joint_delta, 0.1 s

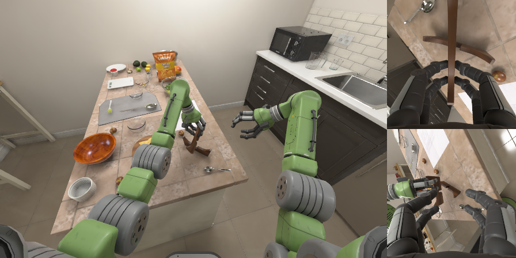R joints 22 9 91 12 99 -136 155, 590 -210 182, 23 67 -70, -23 -66 -71, 53, tips 18 -35 147, 18 35 146, -18 34 147, -18 -35 146. L joints -14 46 29 37 75 -141 -34, 641 -24 102, -5 -31 -95, 33 89 -31, 5, tips 18 10 145, 18 -11 146, -18 -11 146, -18 10 146. Torso joints 710. Base. Head 0 45. Camera 117 -2 650, 71 0 -71, 0 -100 0

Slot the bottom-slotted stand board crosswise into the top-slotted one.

R508494495507492509489501t500500500i500500500m500500500r500500500 L444546432504377501437495t500471482i500541470m500541470r500460472 B500500500
